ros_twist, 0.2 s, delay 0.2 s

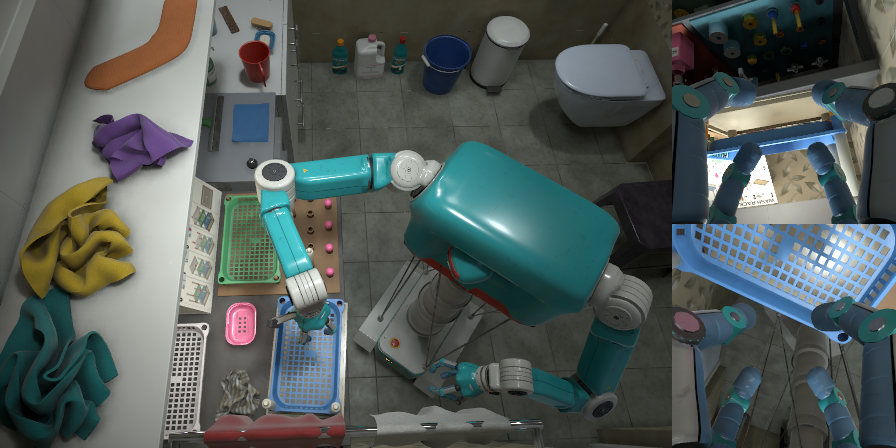R 450 -250 272, 8 12 -99, -97 -20 -10, 50, tips 0 -32 123, 31 0 123, 0 32 123, -32 0 123. L 354 79 124, 37 -53 -76, 46 82 -34, 50, tips 0 32 123, 32 0 123, 0 -32 123, -32 0 123. Base. Camera 601 -95 1316, -35 -24 -91, -59 81 1

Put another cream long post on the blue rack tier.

right_twist: {linear: {x: -0.145, y: -0.186, z: -0.038}, angular: {x: -0.08, y: 0.06, z: -0.23}}
right_gripper: {position: 0.050}
right_thumb: {thumb_x: 0.000, thumb_y: 0.000, thumb_z: 0.000}
right_index: {index_x: 0.000, index_y: 0.000, index_z: 0.000}
right_middle: {middle_x: 0.000, middle_y: 0.000, middle_z: 0.000}
right_ring: {ring_x: 0.000, ring_y: 0.000, ring_z: 0.000}
left_twist: {linear: {x: 0.000, y: 0.000, z: 0.000}, angular: {x: 0.00, y: 0.00, z: 0.00}}
left_gripper: {position: 0.050}
left_thumb: {thumb_x: 0.000, thumb_y: 0.000, thumb_z: 0.000}
left_index: {index_x: 0.000, index_y: 0.000, index_z: 0.000}
left_middle: {middle_x: 0.000, middle_y: 0.000, middle_z: 0.000}
left_ring: {ring_x: 0.000, ring_y: 0.000, ring_z: 0.000}
cmd_vel: {linear: {x: 0.000, y: 0.000}, angular: {z: 0.00}}
